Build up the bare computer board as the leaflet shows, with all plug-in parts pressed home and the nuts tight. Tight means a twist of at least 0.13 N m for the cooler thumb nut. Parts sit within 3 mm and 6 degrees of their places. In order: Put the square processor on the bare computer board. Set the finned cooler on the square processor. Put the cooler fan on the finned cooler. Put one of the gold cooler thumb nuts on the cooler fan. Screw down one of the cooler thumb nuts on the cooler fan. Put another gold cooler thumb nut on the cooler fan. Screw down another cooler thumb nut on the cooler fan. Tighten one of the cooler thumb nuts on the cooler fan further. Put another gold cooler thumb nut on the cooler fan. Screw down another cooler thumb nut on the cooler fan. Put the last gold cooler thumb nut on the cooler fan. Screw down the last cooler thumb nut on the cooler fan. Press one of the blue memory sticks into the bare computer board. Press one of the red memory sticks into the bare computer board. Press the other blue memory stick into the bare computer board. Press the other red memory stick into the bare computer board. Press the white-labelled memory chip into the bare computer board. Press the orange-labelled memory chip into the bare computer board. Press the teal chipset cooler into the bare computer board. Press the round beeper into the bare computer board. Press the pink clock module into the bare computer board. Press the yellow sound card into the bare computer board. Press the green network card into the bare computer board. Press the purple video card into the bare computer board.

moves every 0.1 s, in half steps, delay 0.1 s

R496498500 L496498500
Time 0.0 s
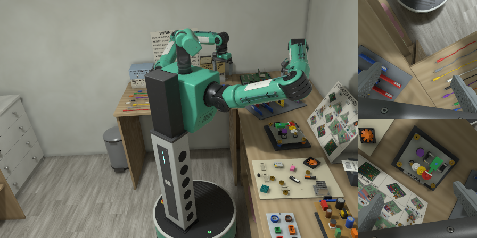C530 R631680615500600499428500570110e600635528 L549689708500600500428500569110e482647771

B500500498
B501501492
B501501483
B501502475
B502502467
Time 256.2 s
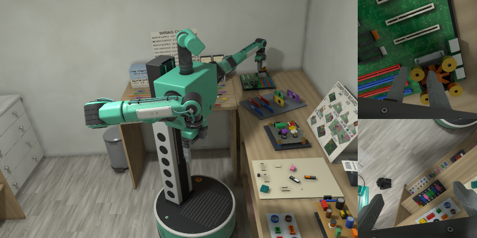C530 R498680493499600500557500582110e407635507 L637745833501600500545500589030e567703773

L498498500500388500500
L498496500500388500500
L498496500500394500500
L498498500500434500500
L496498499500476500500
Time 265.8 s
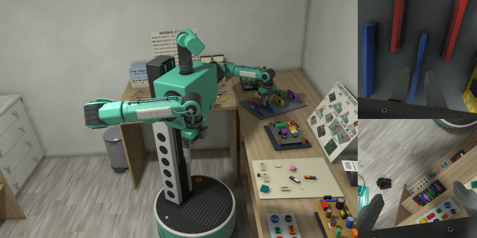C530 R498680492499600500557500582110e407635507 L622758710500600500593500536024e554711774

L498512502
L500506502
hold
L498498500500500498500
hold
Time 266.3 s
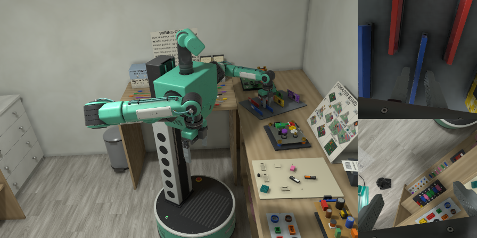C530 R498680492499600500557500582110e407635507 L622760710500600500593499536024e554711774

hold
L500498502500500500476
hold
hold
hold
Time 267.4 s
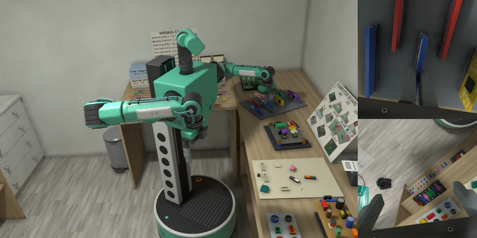C530 R498680492499600500557500582110e407635507 L622752713501600500594499535005e552712774

L502478602500510500500
L508488615502512500500
L514496626502514500500e460492507
L522502630502516500500
L528506629502518500500
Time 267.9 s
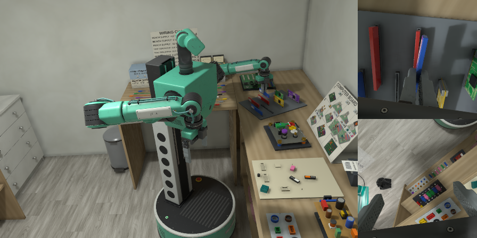C530 R498680492499600500557500582110e407635507 L624747744500600499597500524005e538713776

L536506628502520498500
L543506625502520498500e523502498
L550506622502520498500e539500497
L556506620502518500500
L561506614502516500500
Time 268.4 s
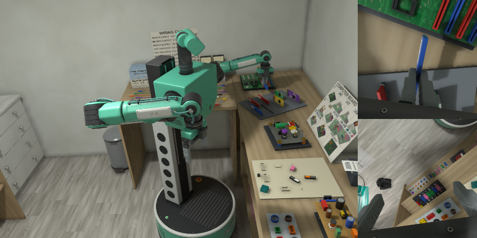C530 R498680492499600500557500582110e407635507 L635749778500600499600500506005e546710776

L564506607502514498500e574476495
L561506592502512498500e575484487
L554506576504510499500
L541508556504506499500
L530508538
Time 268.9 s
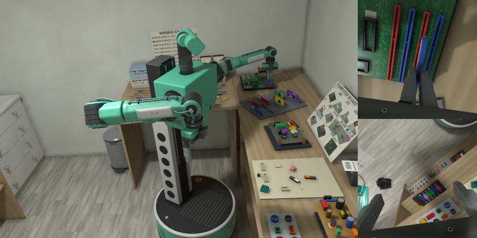C530 R498680493499600500557500582110e407635507 L651752802499600499600501495005e564704773

L515502519502502498500
L503498507
hold
hold
hold
hold
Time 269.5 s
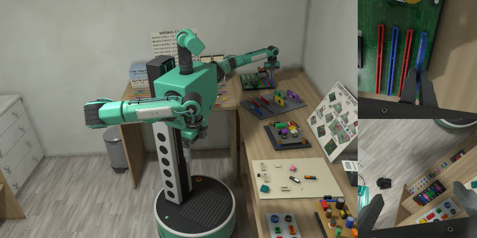C530 R498680493499600500557500582110e407635507 L654753806500600500600500494005e567702773

L500496498
L498494498
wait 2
L498498500
hold
L498500500
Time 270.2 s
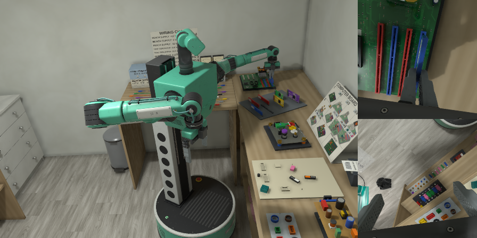C530 R498680493499600500557500582110e407635507 L654753806500600500600500494005e567702773

L496506499498500500500
L496510499
L496510499
L498508500500500498500
L498510500
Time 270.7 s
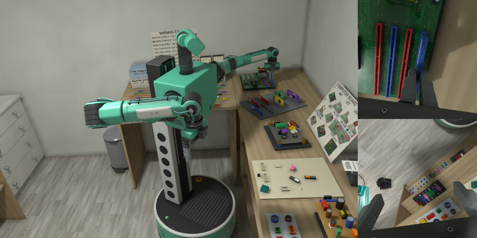C530 R498680493499600500557500582110e407635507 L654756806500600499600500494005e567703773

L498508500
L498508500
hold
hold
L498512500
L498522500
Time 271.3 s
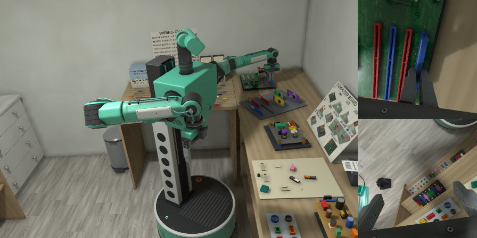C530 R498680492499600500557500582110e407635507 L654757806501600500600499494005e567704772

L498530500
L498536500
L498538500
hold
hold
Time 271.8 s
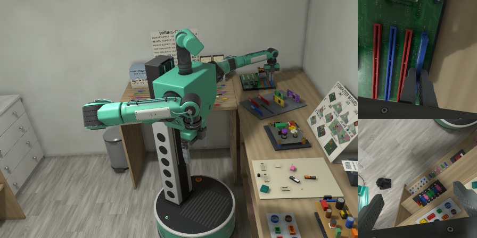C530 R497680492499600500557500582110e407635507 L654757806501600500600499494005e568704772

L498524500
L498512500
L498502500
L498496498
L498494498
hold
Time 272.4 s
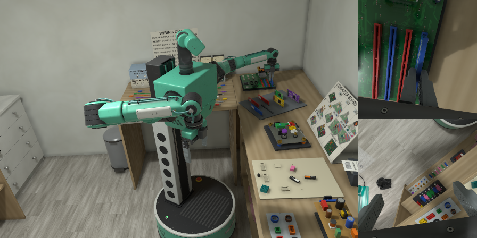C530 R498680493499600500557501582110e407635507 L654757806500600500600500494005e566704772

hold
L500494498498500500518
hold
hold
L496498499
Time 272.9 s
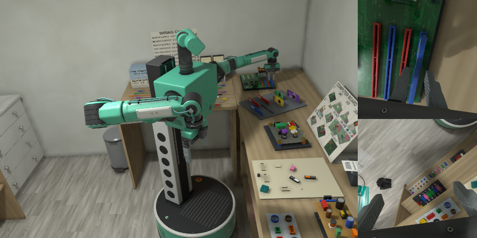C530 R498680492499600500557500582110e407635507 L654756806501600499600499494023e567704772

L496496497
L493480493
L489466484500498500500
L481464468500494500500
L472470450500492500500e462512510
L463478431500490500500
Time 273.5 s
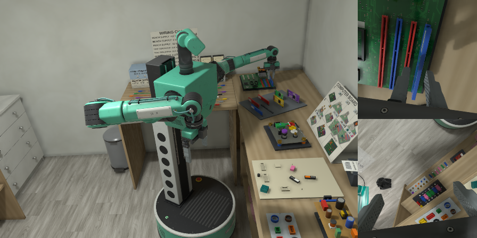C530 R498680493499600500557500582110e407635507 L651750800501600499600499497023e561706774

L454488413500486500500
L447494399500480500500
L444496391500476502500
L442498388498474502500
L442498388498474502500e455534492
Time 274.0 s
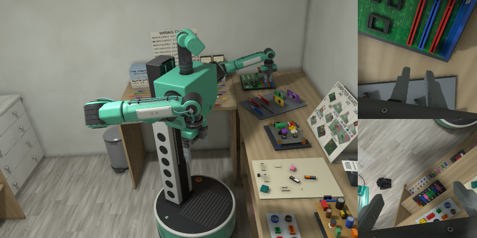C530 R498680492499600500557501582110e407635507 L638748775500600500599499514023e547717773

L442498390498476502500
L445498395498480502500
L452498406498484500500e475502502
L459500422498488502500e480486509
L468500442498490502500e489494502
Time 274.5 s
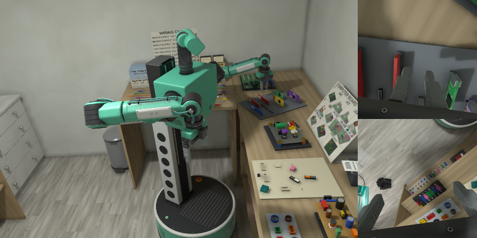C530 R498680492499600500557500582110e407635507 L625748749501600501595499532023e538720773

L479500458
L488500478
hold
hold
L500500500500498500500
